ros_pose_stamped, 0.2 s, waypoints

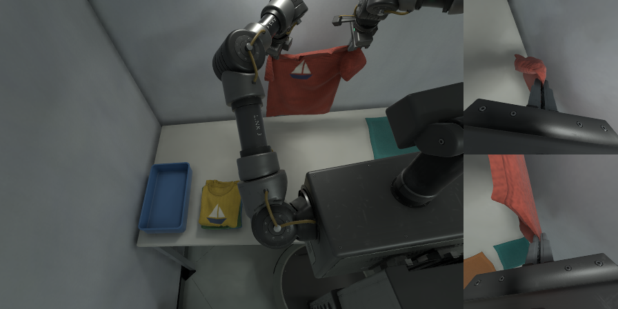R 663 -159 466, 41 -6 -91, 90 -13 42, 2. L 702 105 467, 42 -6 -91, 70 -61 37, 4. Base. Camera -120 300 1074, 56 4 -83, -13 -98 -14
right_pose: {position: {x: 0.6632, y: -0.1594, z: 0.4658}, orientation: {x: 0.739, y: 0.639, z: 0.140, w: 0.162}}
right_gripper: {position: 0.0024}
left_pose: {position: {x: 0.7016, y: 0.1046, z: 0.4667}, orientation: {x: 0.878, y: 0.426, z: 0.179, w: 0.123}}
left_gripper: {position: 0.0035}
base: {forward: 0.0000, left: 0.0000, turn_left: 0.000}

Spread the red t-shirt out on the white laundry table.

right_pose: {position: {x: 0.6632, y: -0.1601, z: 0.4657}, orientation: {x: 0.739, y: 0.639, z: 0.140, w: 0.163}}
right_gripper: {position: 0.0000}
left_pose: {position: {x: 0.7016, y: 0.1043, z: 0.4666}, orientation: {x: 0.879, y: 0.426, z: 0.179, w: 0.123}}
left_gripper: {position: 0.0051}
